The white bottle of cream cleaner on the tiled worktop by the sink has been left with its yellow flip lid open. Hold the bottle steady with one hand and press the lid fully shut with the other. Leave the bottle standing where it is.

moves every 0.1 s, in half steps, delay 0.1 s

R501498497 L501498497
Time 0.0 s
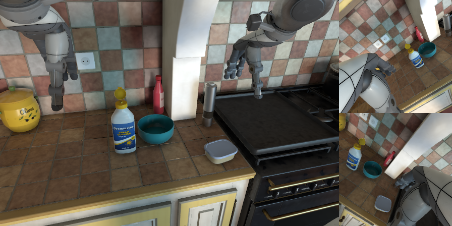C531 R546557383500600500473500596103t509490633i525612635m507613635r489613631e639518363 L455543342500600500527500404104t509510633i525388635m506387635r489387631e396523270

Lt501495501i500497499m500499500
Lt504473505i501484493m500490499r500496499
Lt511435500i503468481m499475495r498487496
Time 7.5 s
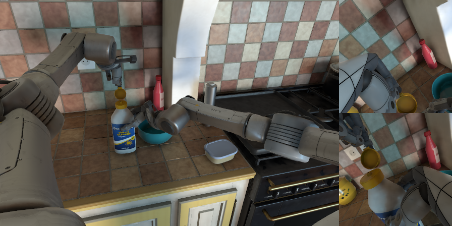C531 R460622434413550503504500600048t513515634i525577636m506580635r488581631e575583361 L454591449503598518515517403000t523452587i519449634m506453581r489457571e440552329

Rt501515498i499493498m500494499r500498500
R504496490t502523496i499490497m500493498r500497499
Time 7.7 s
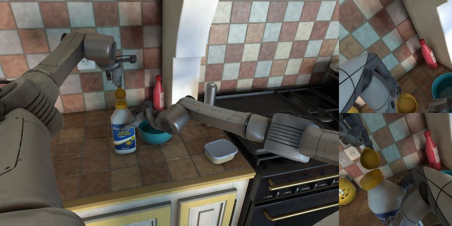C531 R460622434413550503504500600046t513516634i525576636m506580635r489581631e575583361 L454591449503598518515517403000t523452587i519449634m506453581r489457571e440552329

Rt501521496i499488497r500497499
R505496491t501521496i499486497m500492498
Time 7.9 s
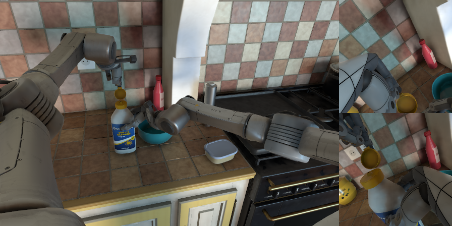C531 R460622434413550503504500600044t513518634i525577635m506579635r489580631e576583361 L454591449503598518515517403000t523452587i519449634m506453581r489457571e440552329

Rt501521496
Rt501521496
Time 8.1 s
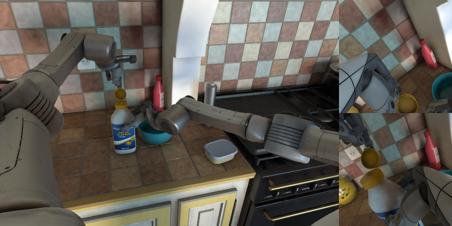C531 R460622434413550503504500600043t513518634i525576635m506579635r489580631e576583361 L454591449503598518515517403000t523452587i519449634m506453581r489457571e440552329

Rt501521496i499487497r500498500 L504494490
Rt501521496 L510490472
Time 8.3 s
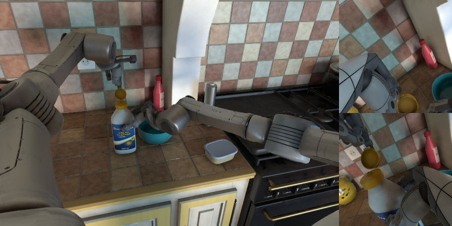C531 R460622434413550503504500600043t513518634i525576635m506579635r489580631e576583361 L454591449503598518515517403000t523452587i519449634m506453581r489457571e440552329

Rt501521496 L515488454
Rt501521496 L515486444e462514471
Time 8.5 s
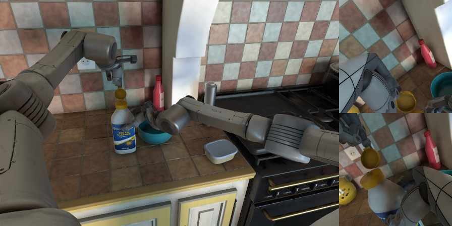C531 R460622434413550503504500600043t513518634i525576635m507578635r489580631e576583361 L455590445502598518515518403000t523452587i519449634m506453581r489457571e437552327

Rt501521496 L513490443e468518475
Rt501521496 L512504447e472518475
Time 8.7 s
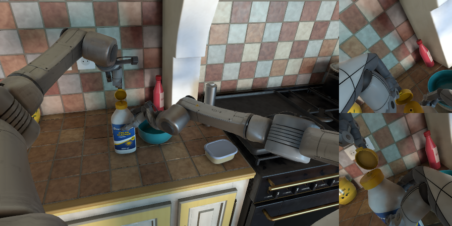C531 R460622434413550503504500600043t513518634i525576635m507579635r489580631e576583361 L456589439502598519515518403000t523452587i519449634m506453581r489457571e432553323

Rt501521496r500497500 L514518455e478516479
Rt501521496 L510524467
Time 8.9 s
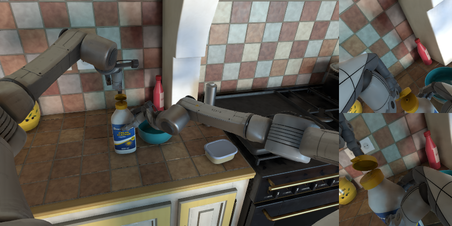C531 R460622434413550504504500600043t513518634i525576635m507579635r489580631e576583361 L457590434502598519516518403000t523452587i519449634m506453581r489457571e428555320

Rt501521496 L505526481
Rt501521496 L505522491
